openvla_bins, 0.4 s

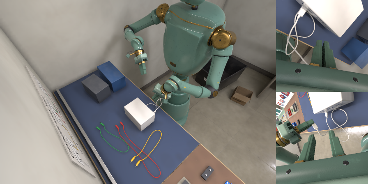R 38 -136 1028, 20 98 7, -41 2 91, 30. L 111 40 998, -43 43 79, -83 -53 -17, 3. Base. Camera 1778, -3 -63 -77

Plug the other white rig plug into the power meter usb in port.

128 129 128 129 128 128 70 79 60 134 153 154 212 0 128 128 128
